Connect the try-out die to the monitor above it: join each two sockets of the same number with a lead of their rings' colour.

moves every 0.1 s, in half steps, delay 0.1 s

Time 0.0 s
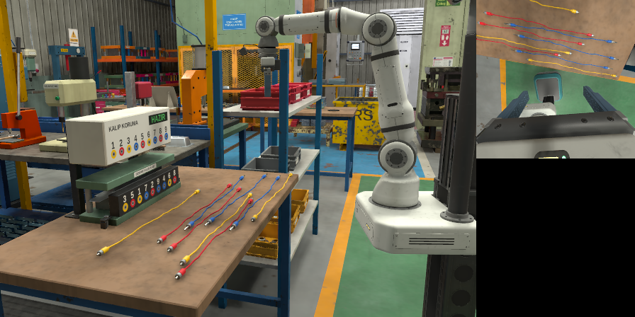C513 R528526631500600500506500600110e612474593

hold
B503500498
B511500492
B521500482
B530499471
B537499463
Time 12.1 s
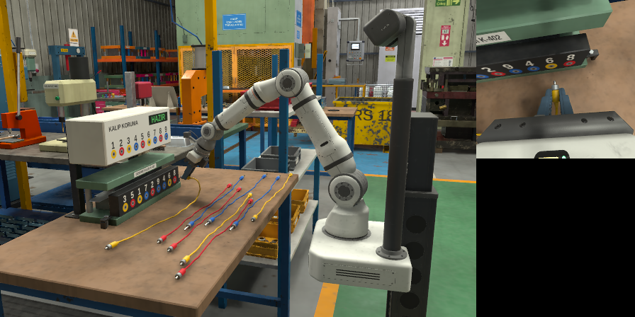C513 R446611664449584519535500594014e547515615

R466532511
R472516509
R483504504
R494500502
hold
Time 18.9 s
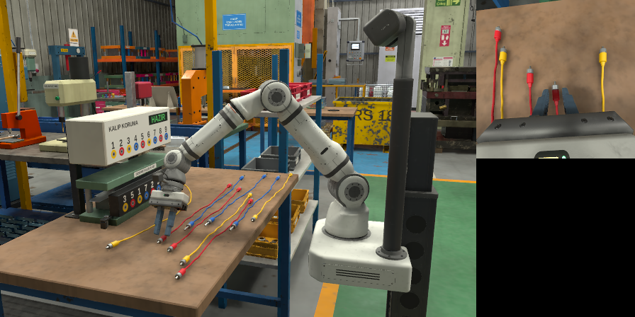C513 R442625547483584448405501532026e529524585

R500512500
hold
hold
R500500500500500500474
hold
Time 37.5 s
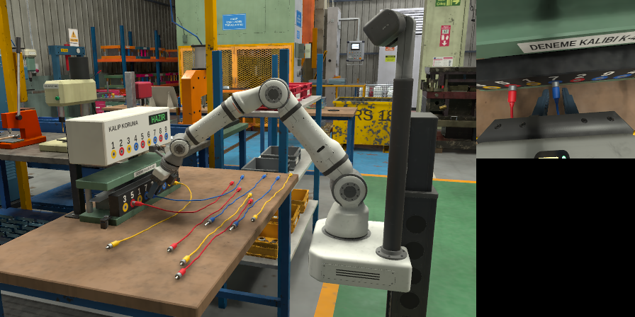C513 R420616623448584518532500595026e532522601

R549448498500508500500
R554462517500520500500
R558480536499530498500
R557492546499536498500
R557494546502538499500
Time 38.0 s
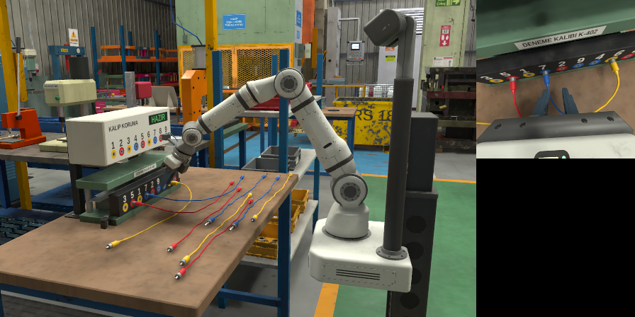C513 R433606626451584524545501589026e544514599

R559494545502538499500
R559496545500536500500
R558498548500536500500
R559500545500538500500
R559500545501538497500
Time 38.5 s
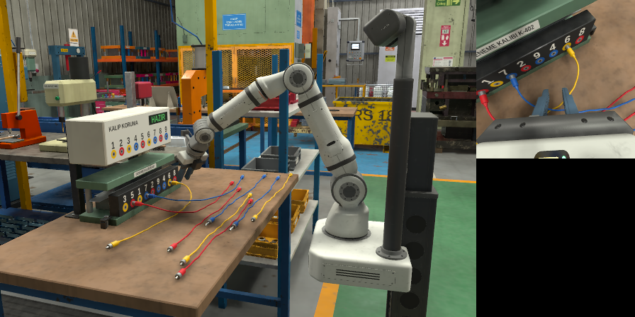C513 R449605638462584539572501569026e551510600

R559502545501536497500
R559506545500536500500
R558508543500538500500
R559508542500538500500
R558510543500536500500
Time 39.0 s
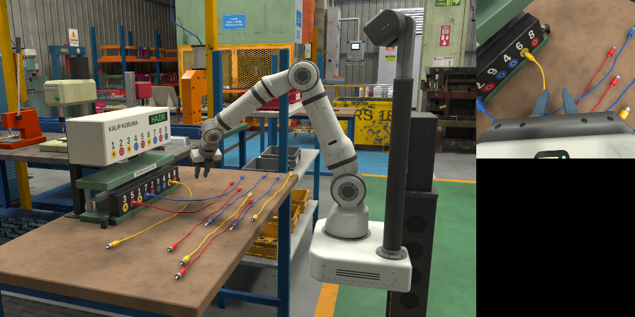C513 R465606650478584550591500540026e555509601

R561512544502536499500
R559512542502538499500
R558510540499538498500
R558510540499536498500
R559512542500536500500
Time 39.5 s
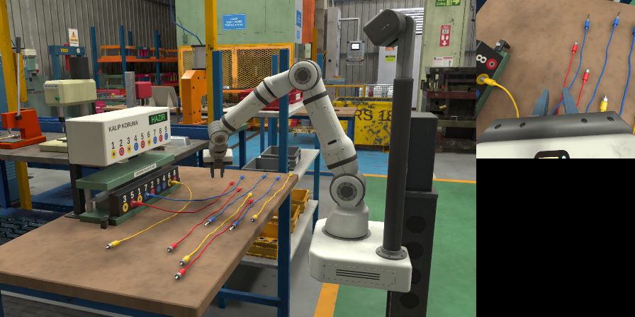C513 R479608660494584554599500510026e557509604

R560512539502536499500
R557510539502534499500
R551510536500532500500
R539508527500526500500
R524504515500516500500
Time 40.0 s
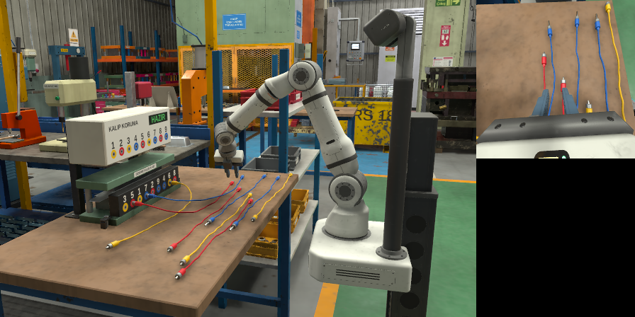C513 R496612672513584553597500475026e557509609

R513500508500508500500
hold
hold
hold
R504514502
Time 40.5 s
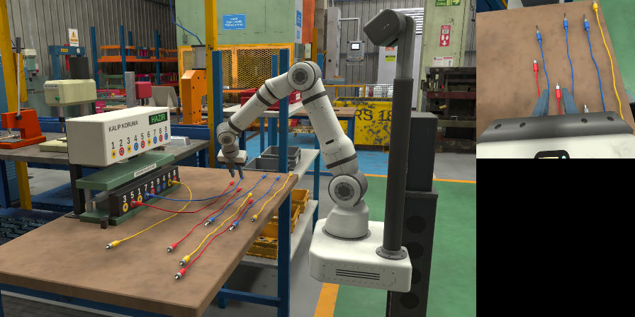C513 R500612674517584551595500467026e557509610

R506528506
R508542509
R510550508500502500500
R507546507
R504536502
